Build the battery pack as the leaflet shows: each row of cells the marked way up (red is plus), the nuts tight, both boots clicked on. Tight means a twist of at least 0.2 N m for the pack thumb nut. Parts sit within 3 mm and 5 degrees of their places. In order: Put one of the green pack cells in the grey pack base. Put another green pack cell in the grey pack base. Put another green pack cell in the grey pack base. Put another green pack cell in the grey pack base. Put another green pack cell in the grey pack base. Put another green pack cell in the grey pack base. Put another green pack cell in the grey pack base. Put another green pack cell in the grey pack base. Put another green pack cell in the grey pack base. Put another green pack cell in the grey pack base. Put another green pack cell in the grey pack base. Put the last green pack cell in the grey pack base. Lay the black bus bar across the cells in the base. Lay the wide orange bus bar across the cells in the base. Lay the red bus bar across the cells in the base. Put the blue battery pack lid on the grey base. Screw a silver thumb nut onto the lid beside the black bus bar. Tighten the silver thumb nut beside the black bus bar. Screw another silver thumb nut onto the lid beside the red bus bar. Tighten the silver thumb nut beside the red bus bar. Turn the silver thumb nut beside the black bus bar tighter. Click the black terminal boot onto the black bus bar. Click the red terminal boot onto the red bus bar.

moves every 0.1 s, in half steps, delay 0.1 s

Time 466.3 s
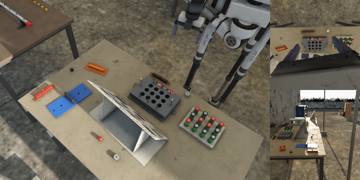C554 R571672459500600499589500454110e586656538

hold
B500499500
B500495500
B499490501
B498485501
B498481502
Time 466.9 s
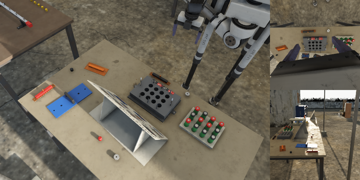C554 R570672460500600499589500454110e584656538

B498476502
B498472503
B497468503
B496464503
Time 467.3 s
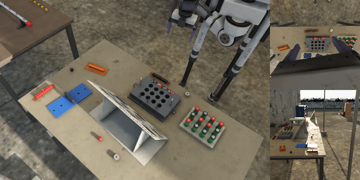C554 R563672464500600499589500454110e576656543

B496461503
B496458503
B496457504
B496455504
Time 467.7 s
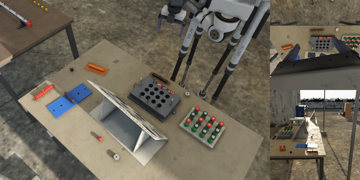C554 R550672472500600499589500455110e563656551

B496454504
B496453504
B496453504
B496454504
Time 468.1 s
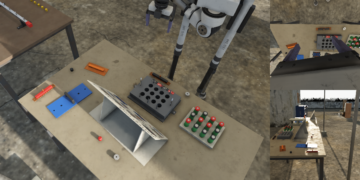C554 R535672480500600499590500456110e547656559

B495455504
B495457504
B496459503
B497462503
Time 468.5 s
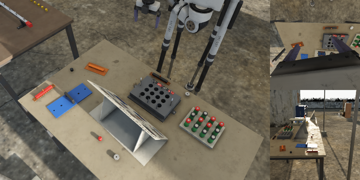C554 R519672490500600499590500457110e528656570

B497465503
B497468503
B497472502
B498477502
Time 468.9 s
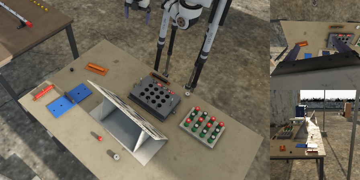C554 R509672496500600499591500458110e519656575

B498481502
B499486501
B499491501
hold
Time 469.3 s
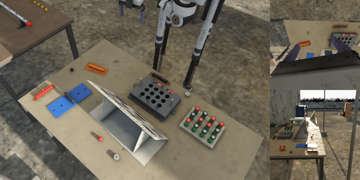C554 R502672499500600499591500458110e512656579

hold
hold
hold
hold
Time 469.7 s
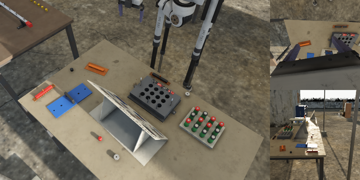C554 R501672500500600499591500458110e511656579

R515510479500504500460e513468499
R530522453500508500460e511450491
R545534429500510500460e496448471
R555540414500512500500e476458450
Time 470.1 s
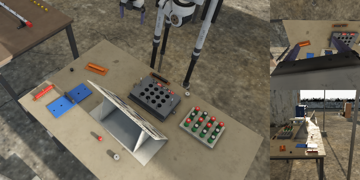C554 R504674496500600500590500456110e513651578

R559544407500516500500e460470431
R560544406498518499460e453478421
R559544404498520499460e446486409
R559544404497522501470e442500394
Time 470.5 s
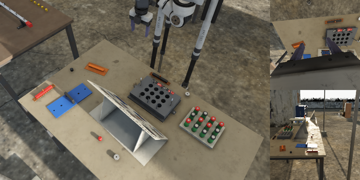C554 R517683475500600500584500445061e503643561

R560544403497524501500e449500387
R562544404498526499500e452508379
R560542406500526500500e456516370
R560542406497528501500e464526366
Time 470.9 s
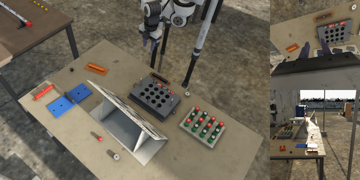C554 R527691459500600500575500433038e496643543

R560544403497530501500e474534363
R560544403497532501500e487522367
R560544403498532499500e504510371
R560544406498530499500e510522373
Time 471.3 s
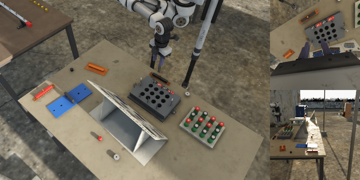C554 R540700440500600500560500420038e490648516

R560544406500530500500e516530375
R560544403499530502500
R560544403497528501500
R562544404497526501500
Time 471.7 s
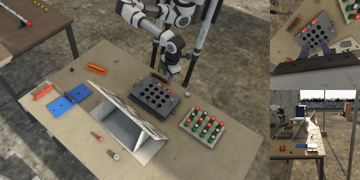C554 R553710418499600501539501408038e496651485

R559546404498524499500
R559546404498522499500
R559544404497520501500
R562544404497518501500
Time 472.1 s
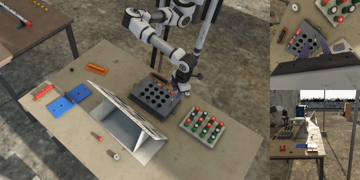C554 R565719400500600500523500403038e507655465

R560546403497518501500
R555548409498516499500
R542550432500512500500
R527550458499508502500
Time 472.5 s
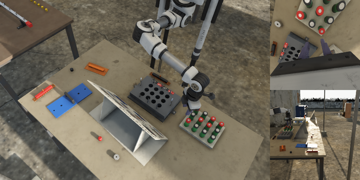C554 R577728381500600500512500401038e520662449

R511534481497504501500
R503514492
hold
hold
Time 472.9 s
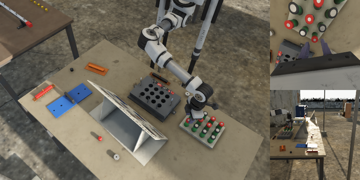C554 R580733378500600500509500400038e522664447

hold
R502516501
R503530502
R503540502
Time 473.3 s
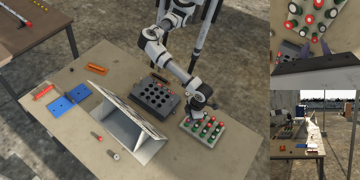C554 R580735378500600499509499400038e522665447

R500538500
R500530500
R500520500
R500510500
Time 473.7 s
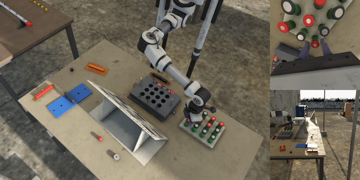C554 R580742378500600500509500400038e522669447

hold
hold
R500500500500500500462
hold
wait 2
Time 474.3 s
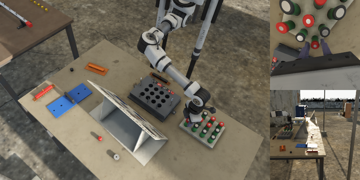C554 R580743378500600499509499400027e522669447

hold
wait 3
R499474502
R495450504
R475434519
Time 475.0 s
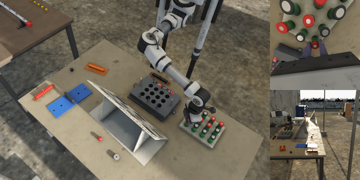C554 R580740378500600499509499400025e522667447

R449438538
R424450554
R415464563
R409476568
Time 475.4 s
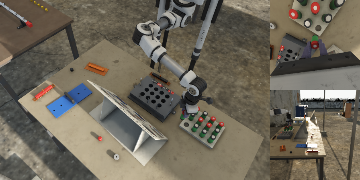C554 R569729386500600499509499400025e510660459

R409480568
R409490568
R418502562503500499500
R439522546
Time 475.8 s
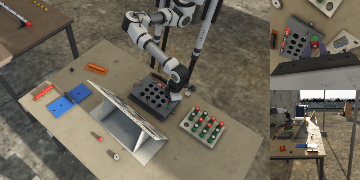C554 R550726400500600499509499400025e498658477

R467534526
R489528509
hold
hold
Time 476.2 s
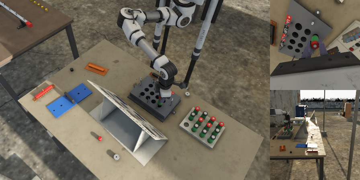C554 R544731404500600500509500400025e496660480

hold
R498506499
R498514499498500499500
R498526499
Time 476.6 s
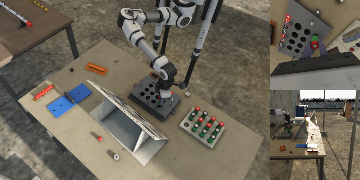C554 R544732404500600500509500400025e496661480

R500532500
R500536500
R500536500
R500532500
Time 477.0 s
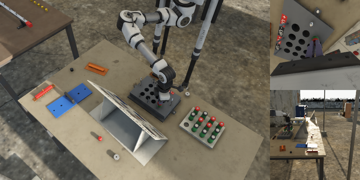C554 R544737405500600499509499400000e495663480

R499540494501500498534
hold
hold
hold
